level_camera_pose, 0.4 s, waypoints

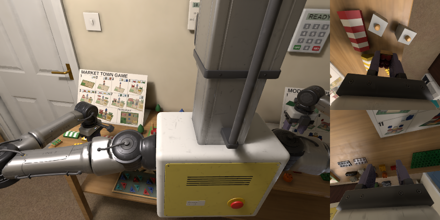R 595 528 637, 0 100 0, 99 0 -17, 51. L -334 623 646, 0 100 0, -39 0 -92, 26. Base. Camera 676, 1 56 83, 100 -1 0
R649632409500600500599500483051 L416656412500600500461500408026 B500500500

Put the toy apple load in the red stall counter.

L453642422500600500472500404017
